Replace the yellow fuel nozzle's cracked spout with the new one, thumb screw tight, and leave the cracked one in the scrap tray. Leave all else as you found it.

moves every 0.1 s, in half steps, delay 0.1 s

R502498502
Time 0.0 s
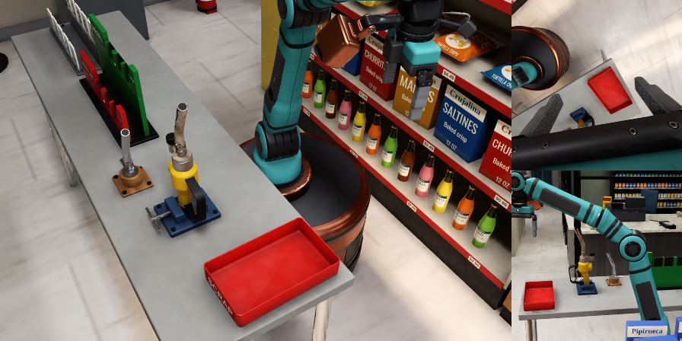C543 R567641447500600500520500402110

E504509
E515533
E529566
E544599
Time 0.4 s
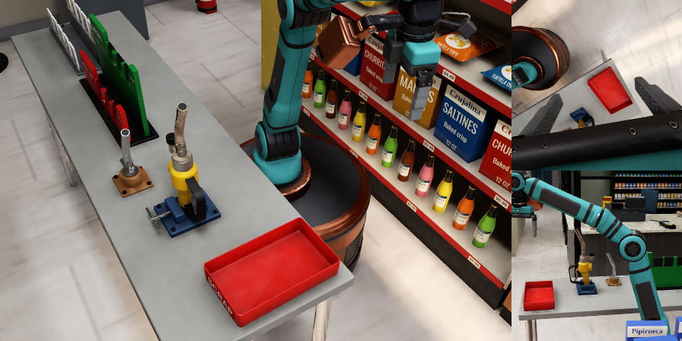C543 R567641447500600500520500402110

E554622
E558631
E554625
E545603
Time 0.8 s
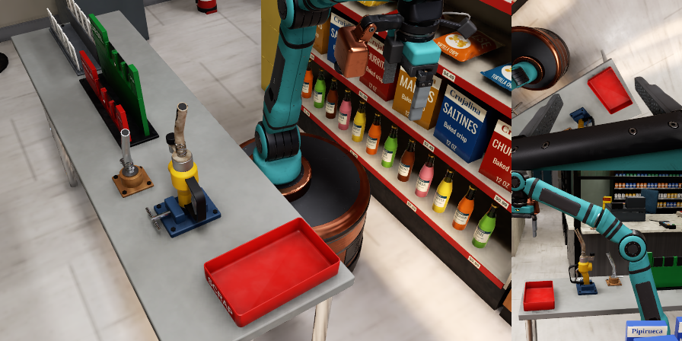C543 R567641447500600500520500402110

E530568
hold
hold
hold
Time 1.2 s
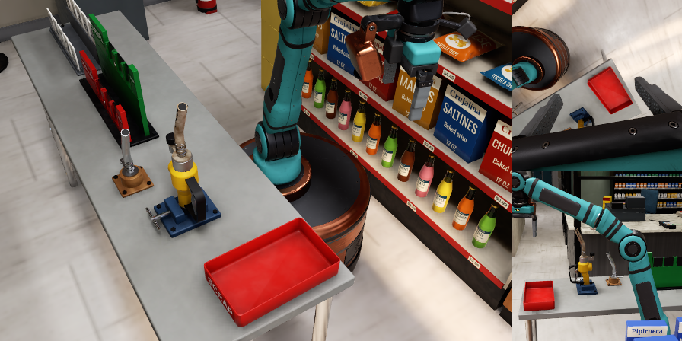C543 R567641447500600500520500402110

hold
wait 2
R490500508
R477502514
R450504524500502500500
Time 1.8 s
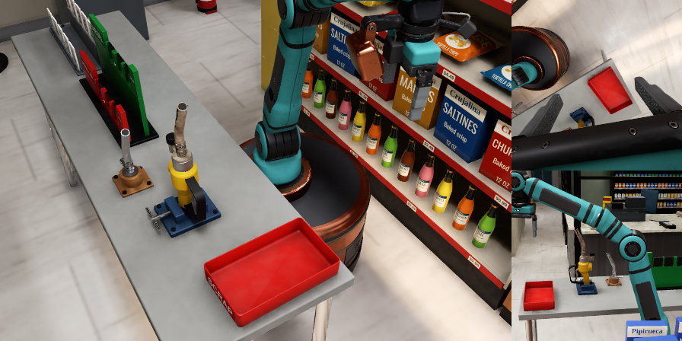C543 R566641448500600500520500402110

R430506535498506498487
R403508546497516495500
R386508554495526493483
R375510557495536491500
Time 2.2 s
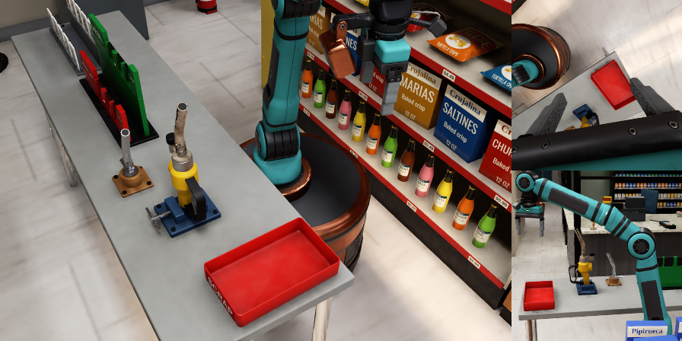C543 R552643454502600499514499401087

R375510559495544489488
R373510558494546490500
R374508558494546488487
R374508558493546489500
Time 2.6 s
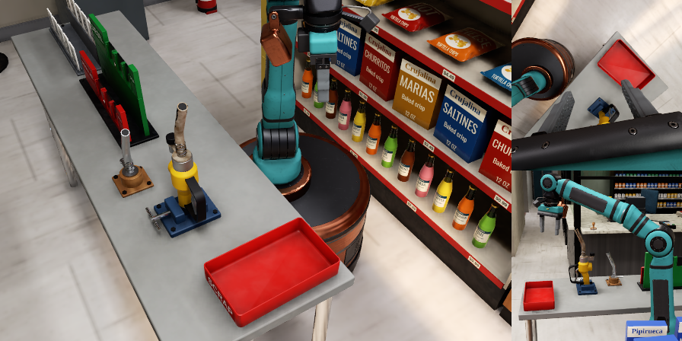C543 R527646465509599494485496401062

R374508556494546489488
R374510557495546489500
R373512556494546489490
R372512557493546490500
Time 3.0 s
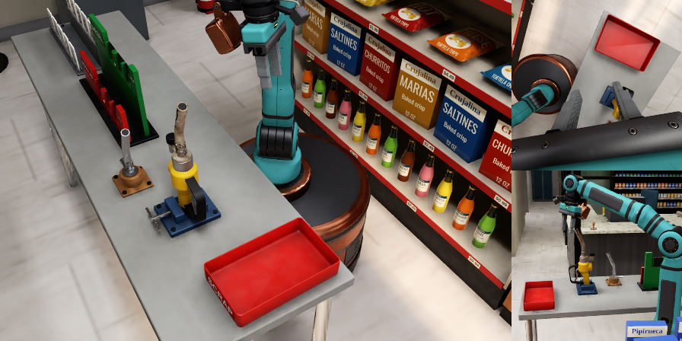C543 R503648475515598487456495410039

R371512556494546489500
R371516555496548491500
R372520553497548490500
R373524553496544490500
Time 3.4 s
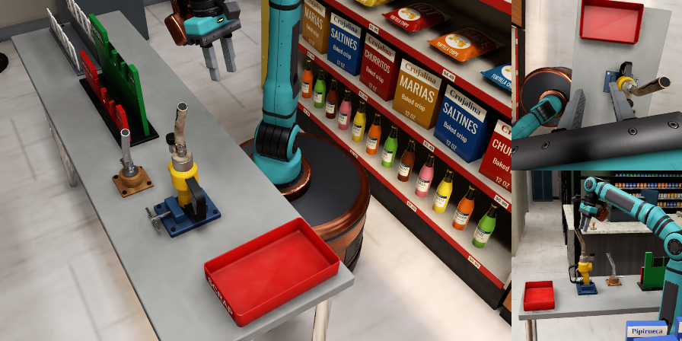C543 R478651486518596478430497428038

R374528549495540490500
R388536543497530495500
R405542533497520498500
R435548520500510500500
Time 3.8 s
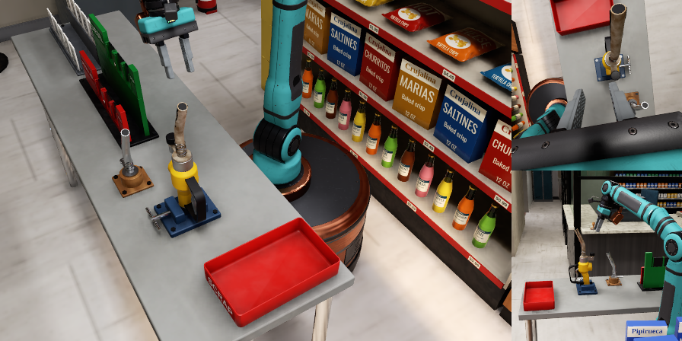C543 R455657494518594471415500447038

R461550507
R486542496
R499530495
R504514498
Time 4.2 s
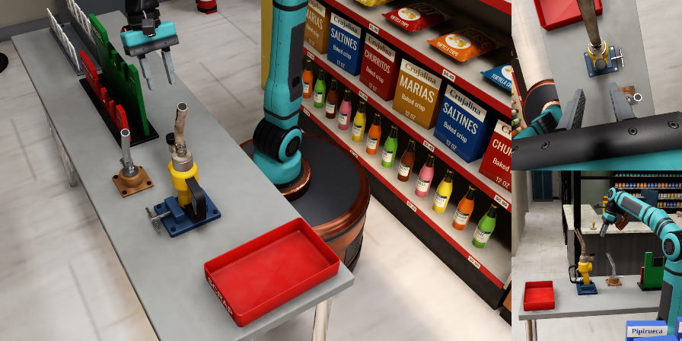C543 R448666495517594471414500450038

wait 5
R503496502
hold
hold
R502496504
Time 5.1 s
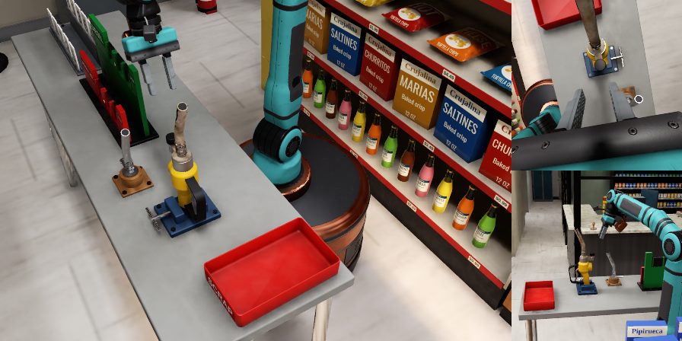C543 R448668495517594471414500450038

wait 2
R504506498500504500500
R507516492500508500500
R509524489498520499500
R509526489498532499500
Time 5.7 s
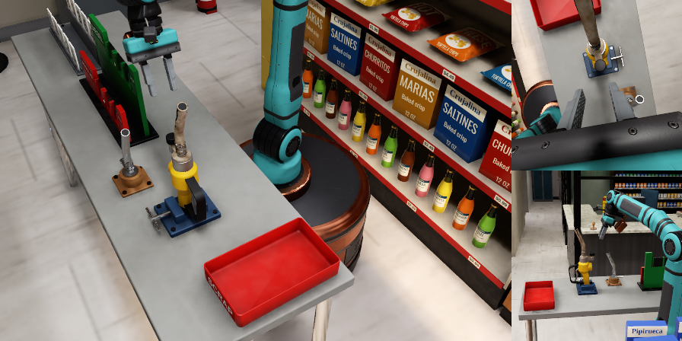C543 R449670494516594470412500453038

R509528487500546500500
R509532484499554502500
R510536482499560502500
R510536484498562500500
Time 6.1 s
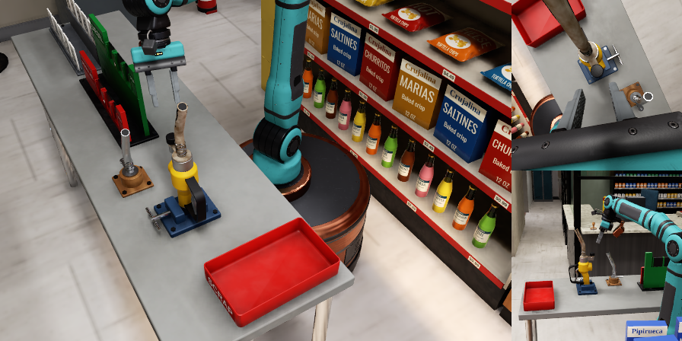C543 R450676491506594466402500482038

R508536483498562500500
R508534484498558500500
R509534485500550500500
R508536486500540500500
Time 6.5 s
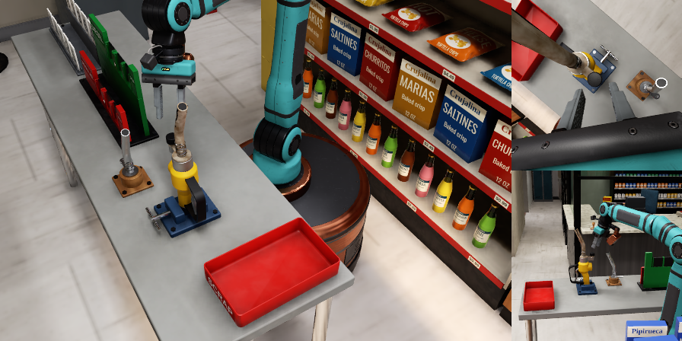C543 R452683488493594466402500521038

R503538487500524500500
R500540487
R496536489
R497526493
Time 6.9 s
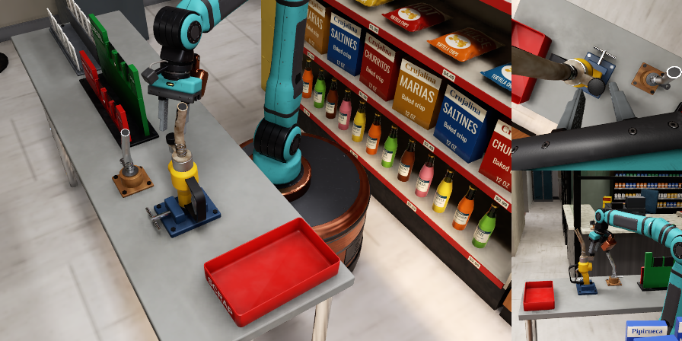C543 R452691485488594468406500535038

R501512497
R503502501500500500462
hold
hold
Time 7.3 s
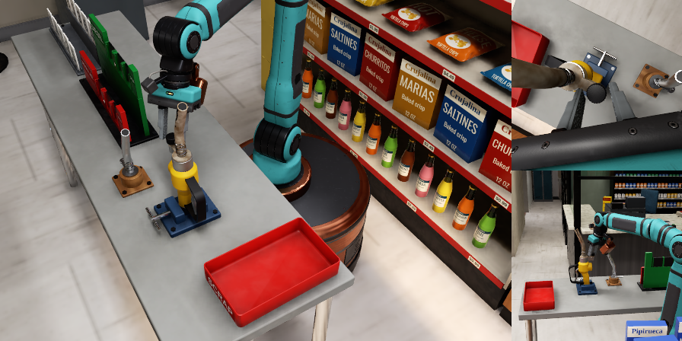C543 R452694484488594468406500535028

hold
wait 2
R503498501500490500500
R503498501500478500500
R503498501500456500500
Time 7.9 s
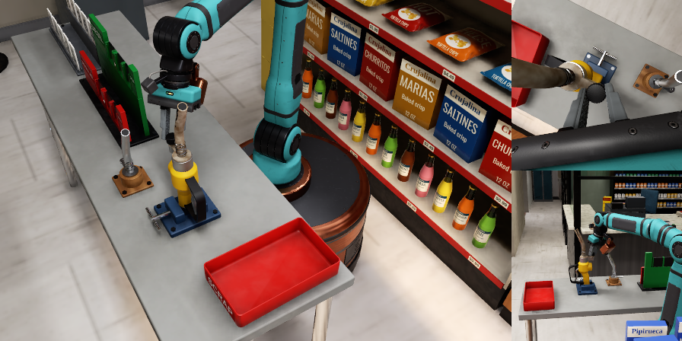C543 R452694484489594467405500532026

R503498501500436500500
R504498501500422500500
R504498502500416500500
R504498502498416500500
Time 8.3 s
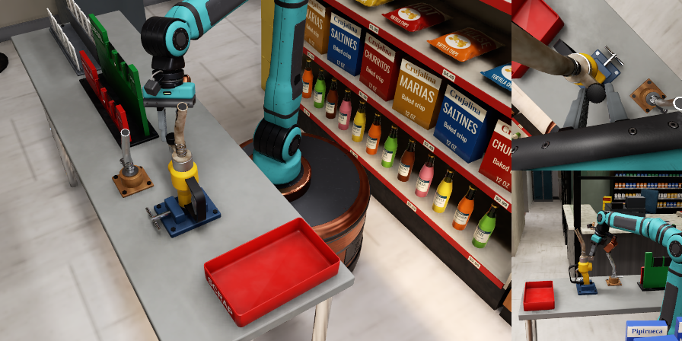C543 R452694484504594466401500490026

R504498501498416500500
R506498502500416500500
R505498503499416502500
R506498502499416502500
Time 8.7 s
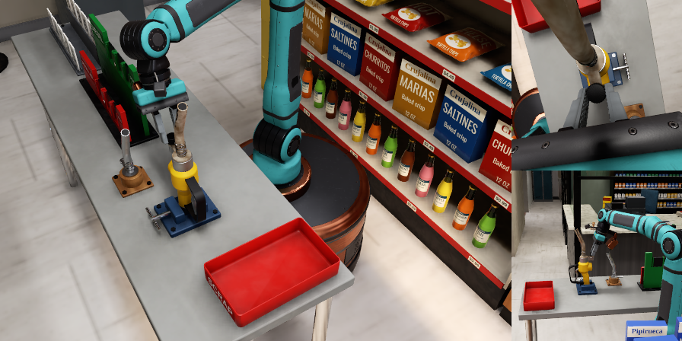C543 R452694484522594473421500438026

R506498503499416499500
R505498503499416498500
R507498503497416499500
R506498504498418501500
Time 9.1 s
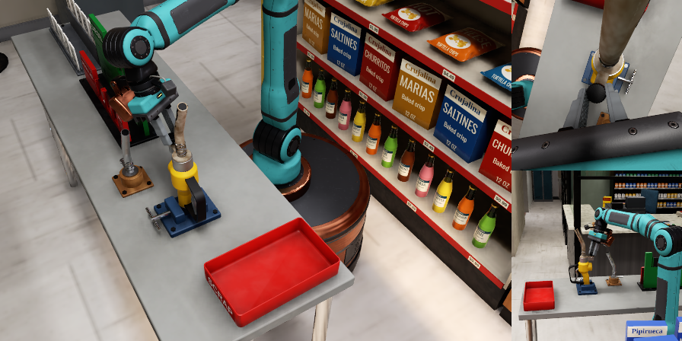C543 R452694484533594489466500406026

R506498505500422500500
R507498505498440498500
R506498504498464498512
R506498504498504498500
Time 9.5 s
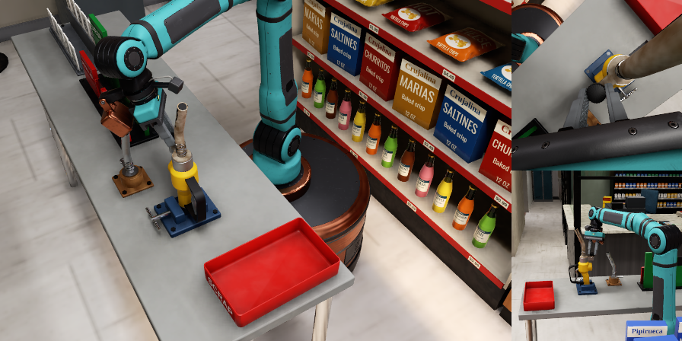C543 R452694484534594504511500401030

R504498503500542500500
R500498500500582500500
R500498498500608500500
R500496500500624500500
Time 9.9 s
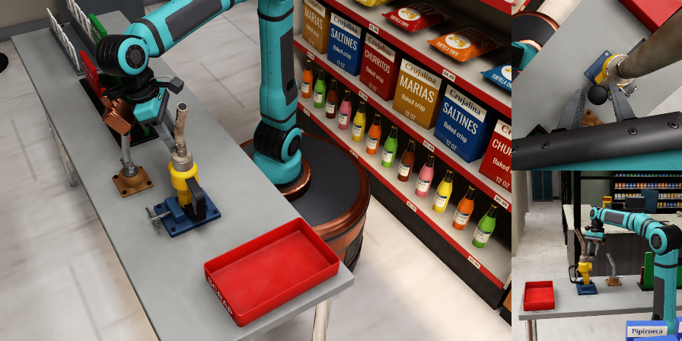C543 R453694484534594493479500402038

R500496500500626500500
R500496500498622501500
R499498501499618501500
R499498502499612502500
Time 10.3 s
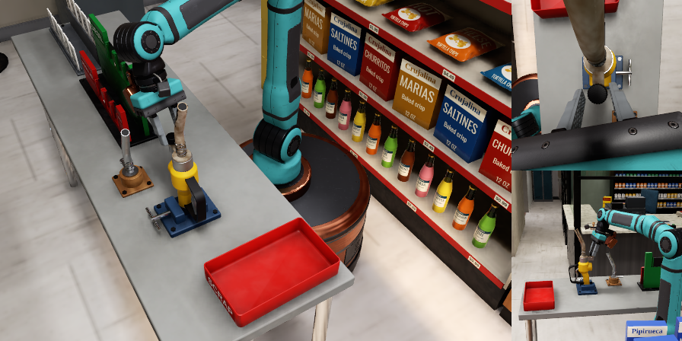C543 R452694484518594470414500449038

R499498502500606500500
R499496502500596500500
R500496502500584500500
R500498502500554500479
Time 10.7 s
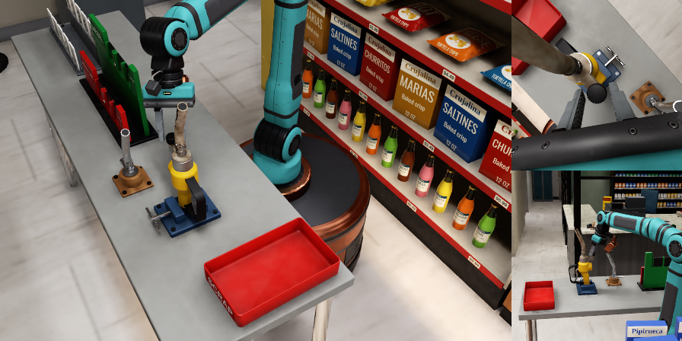C543 R452694484495594466401500514038

R500498502500504500500
R502498501500458500500
R504496501500424500500
R504496501500406500500
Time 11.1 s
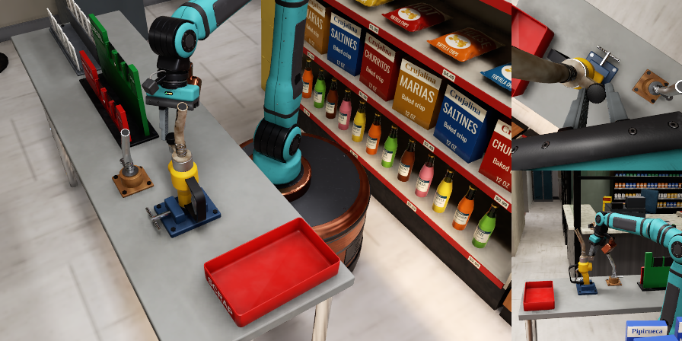C543 R452694484496594466401500512026

R504496502500394500500
R506496503498388500500
R505496504498382499500
R505496503498378499500
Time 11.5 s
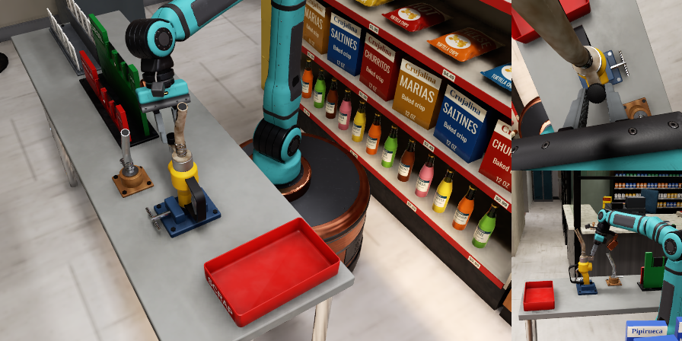C543 R452694484519594471416500446026

R506494505500374500500
R507494505500374500500
R505492504499388498500
R505492505499410498500
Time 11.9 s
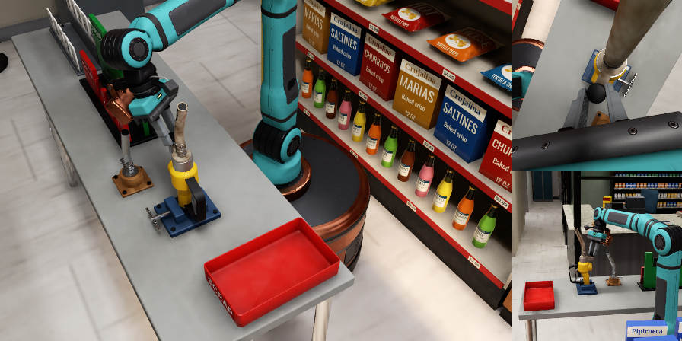C543 R452694484533594494482500402026

R507492505500442498500
R506492504498472498500
hold
hold
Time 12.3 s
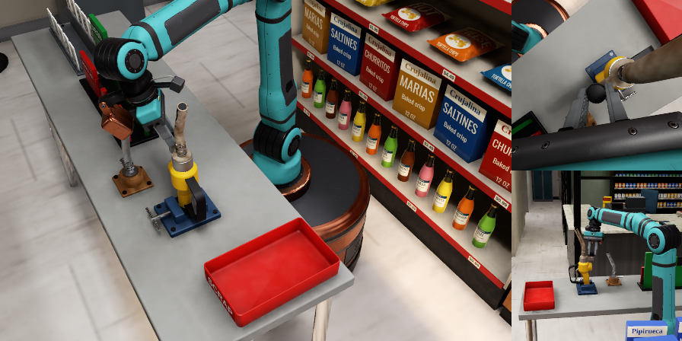C543 R452694484533594506516500401026

R505492505500502498512
R505492505500522498500
R506492503498548498500
R502498500498582498500
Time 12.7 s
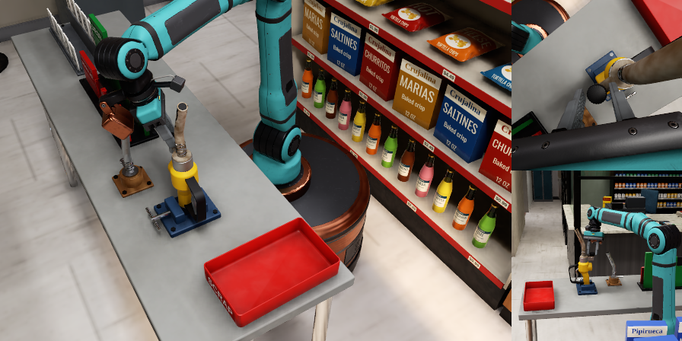C543 R453693484534594503507500400038

R500500498500608500500
R500498500500622500500
R500498500500626500500
R500498500498622501500
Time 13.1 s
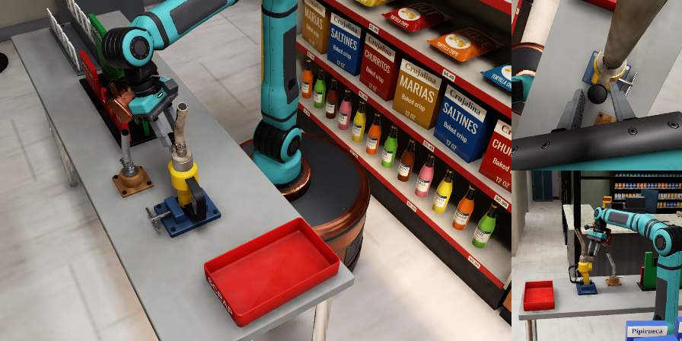C543 R453693484528594480441500419038

R500498500499618501500
R500498500499612502500
R499498502500606500500
R499498502500596500500
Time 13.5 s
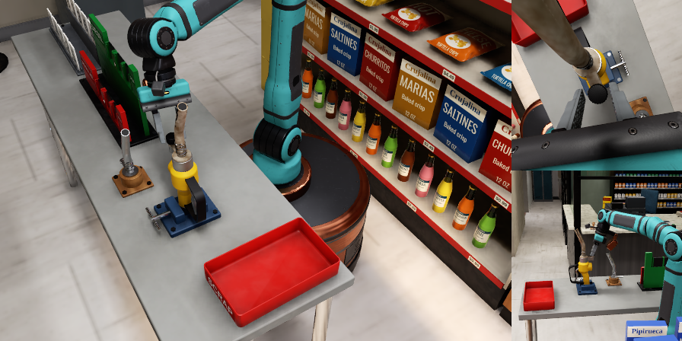C543 R452694484506594466401500483038

R500498502500582500500
R500498502498554500479
R500498502500506500500
R502496501500458500500
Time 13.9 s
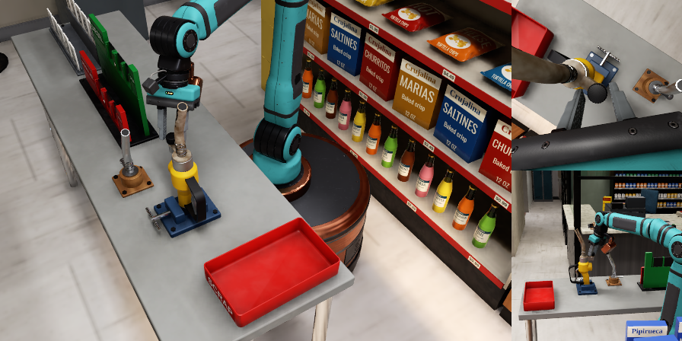C543 R452694484490594467404500529027

R504498501500422500500
R504498501500406500500
R506498502500396500500
R506498503500390500500
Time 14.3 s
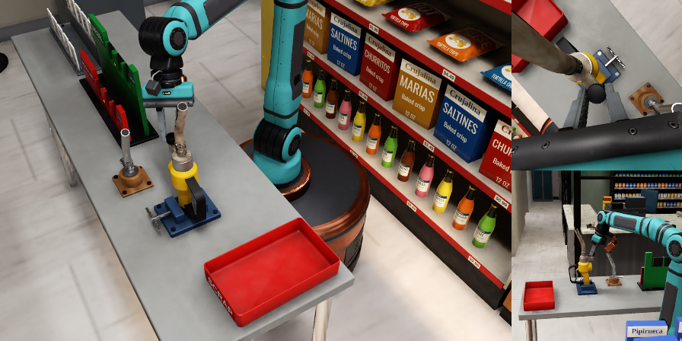C543 R452694484507594466402500480026

R506498502500382500500
R505498503500378500500
R508498503498374499500
R507498505499374498500
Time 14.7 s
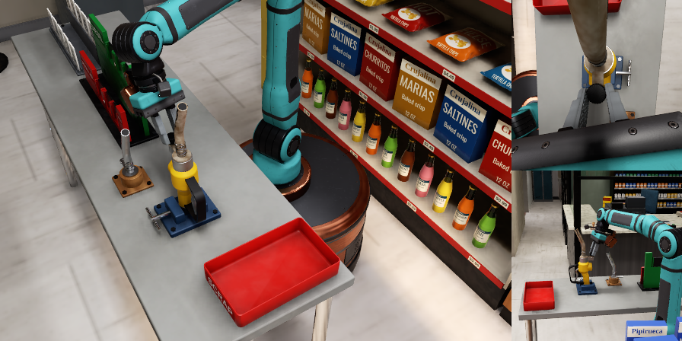C543 R452694484528594481444500417026

R506496503499388498500
R505496505499410498511
R506496503500456498500
R504498502500510498500
